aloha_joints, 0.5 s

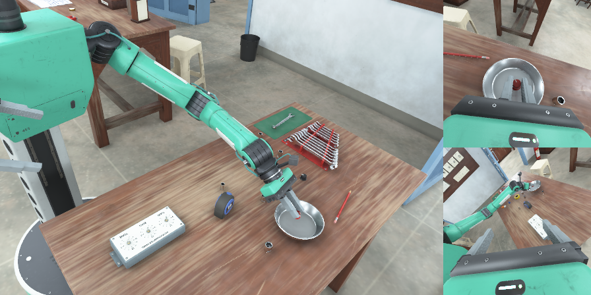R joints 52 46 -14 132 -83 80 26, 461 -153 391, 32 81 -49, 78 -52 -35, 110. L joints 49 33 -42 74 -153 52 31, 850 330 68, 79 1 -61, 1 -100 0, 18. Torso joints 653. Camera 1024 -305 789, -46 62 -63, 76 64 7
[0.855, 0.581, -0.729, 1.299, -2.666, 0.908, 0.536, 0.17, 0.907, 0.809, -0.240, 2.300, -1.448, 1.401, 0.460, 1.00, 0.653]

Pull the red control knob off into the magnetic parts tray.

[0.832, 0.552, -0.738, 1.224, -2.689, 0.835, 0.530, 0.00, 0.906, 0.809, -0.240, 2.300, -1.448, 1.401, 0.459, 1.00, 0.653]
